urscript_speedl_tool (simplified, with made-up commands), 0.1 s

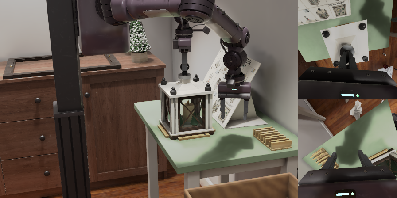R 282 548 1451, 0 100 0, -97 0 25, 66. L 125 418 1666, 0 100 0, -6 0 -100, 7. Base. Camera 682, -1 31 95, 100 4 0

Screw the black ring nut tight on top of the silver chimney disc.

right: speedl(in_tool([0.000, 0.000, 0.000, 0.00, 0.00, 0.00]), a=5)
right: rq_move(101)
left: speedl(in_tool([0.000, 0.000, 0.000, 0.00, 0.00, 0.03]), a=5)
left: rq_move(147)
set_base([0.000, 0.000, 0.00])
